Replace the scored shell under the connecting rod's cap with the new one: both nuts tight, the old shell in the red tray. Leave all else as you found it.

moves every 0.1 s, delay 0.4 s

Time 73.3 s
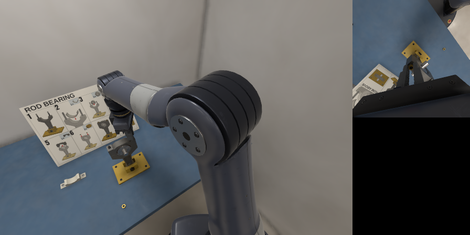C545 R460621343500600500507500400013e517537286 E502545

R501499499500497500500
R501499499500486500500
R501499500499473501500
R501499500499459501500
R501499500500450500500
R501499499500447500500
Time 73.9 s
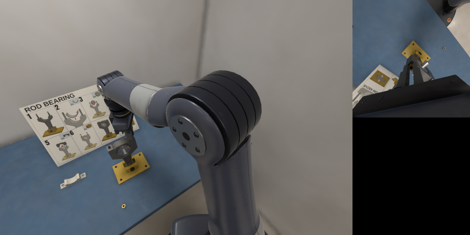C545 R460621343500600500507500400012e517537286 E502545

R501499499499446501500
R501499500499446501500
R501499500500446500500
R501499500500445500500
R501499500499446501500
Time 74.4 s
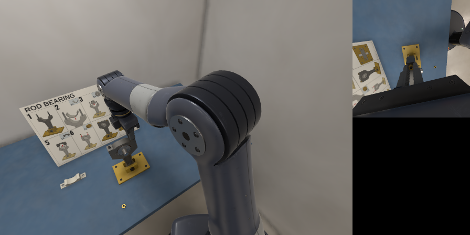C545 R460621343500600500574500433012e517537286 E502545

R501499500499446501500
R501499500500446500500
R501499500500446500500
R501499500500445501500
R501499499500445501500
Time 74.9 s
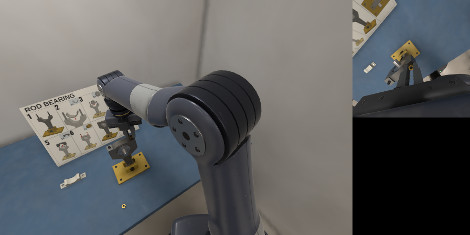C545 R460621343500600500596500529012e517537286 E502545

R501499499500445501500
R501499499499445501500
R501499499499446500500
R501499499500445500500
R501499499500446501500
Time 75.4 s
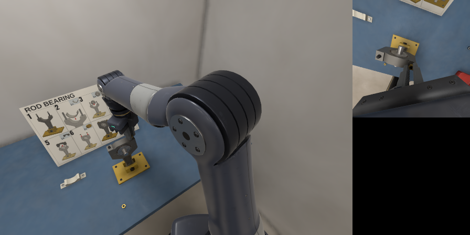C545 R460621343500600500527500596012e517537286 E502545

R501498499499445501500
R501498499499448501500
R501497499500456501500
R501497499500468500500
R501498500500483500500
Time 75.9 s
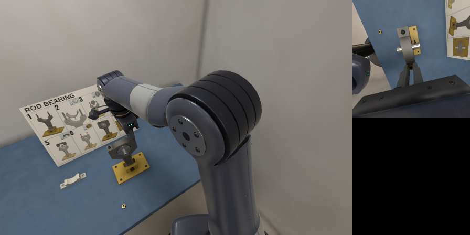C545 R460621343500600500431500572012e517537286 E502545

hold
hold
R501500499500500500500
R501498499
R502488500
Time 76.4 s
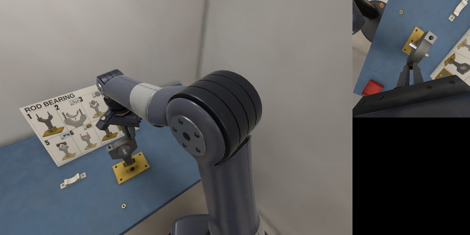C545 R460621343500600500401500512012e517537286 E502545

R504479502500501500500
R509479507500503500500
R516487514500506500500
R524503522500511500500
R529519526500515500500
R530532526500517500500
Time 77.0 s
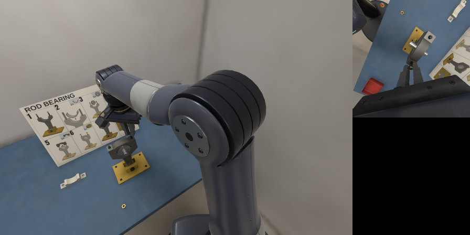C545 R461616343500600500401500512012e518536285 E502545

R528538524501518500500
R525543521501518500500
R522547519500519500500
R518548515500518499500
R516550513501518499500
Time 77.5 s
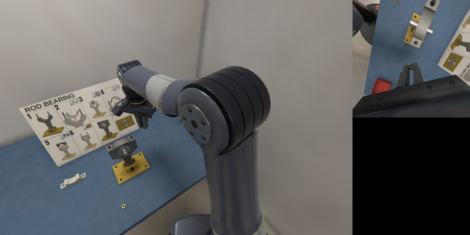C545 R473621355500600499406500534012e521537290 E502545

R514552510501518500500
R510550508501516500500
R507547505501511500500
R504542502500505500500
R502530500500502500500
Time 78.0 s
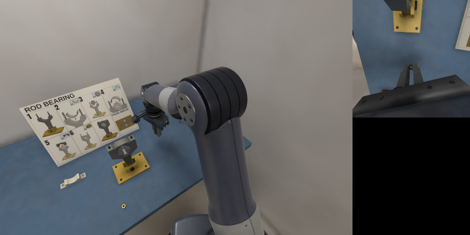C545 R484647365501600499423501564012e519544303 E502545

R501518499
R501509499
R501505499
hold
hold
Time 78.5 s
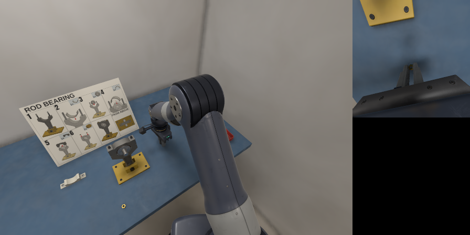C545 R487670368501600499435501576012e515554314 E502545

R501499500
hold
hold
hold
R501499499500500500510
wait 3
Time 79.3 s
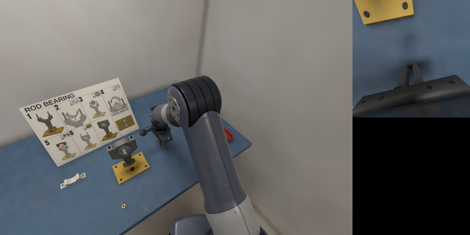C545 R487673368500600500435501576012e514555315 E502545

R500499499500500500515
R500492499500500501500
R501482499500500502500
R499470497497501506500
R495460495493501510500
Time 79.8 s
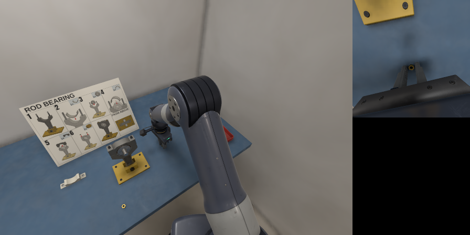C545 R487673368501600500435501576026e514555315 E502545

R492457493490502514500
R491460491489502516500
R489460490489502516500
R486457488489502516500
R483454485491502512500
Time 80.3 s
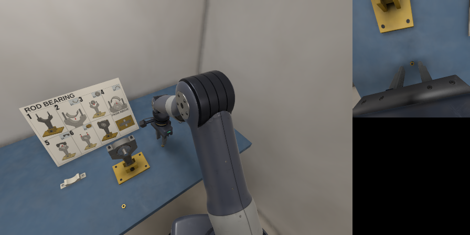C545 R485659366490599493436499577037e519550311 E502545

R482452482495503506500
R479453480497503502500
R478455478498502500500
R475459476499502499500
R472463474499503499500
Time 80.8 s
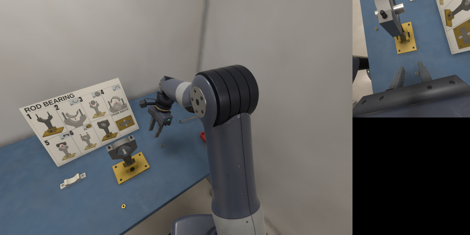C545 R477636360465591477440497580037e526544305 E502545

R471472473
R472483473499501500500
R477496478499501500500
R486508485
R494512492
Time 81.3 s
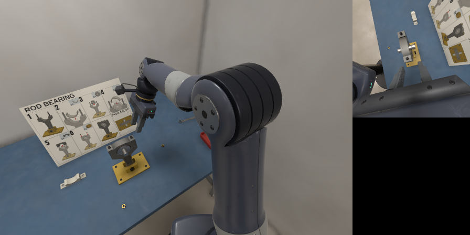C545 R463614347464590477444499583037e525537292 E502545

R498510496
R500506499
R501503500
R502501500
R502501499
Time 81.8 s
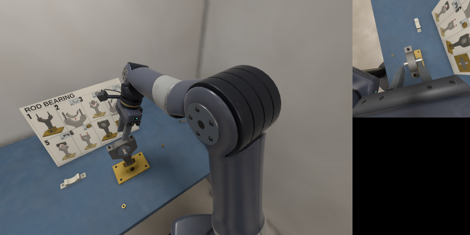C545 R454615339464590476445500583037e523536288 E502545

hold
hold
R498507498
R495516495
R494519494
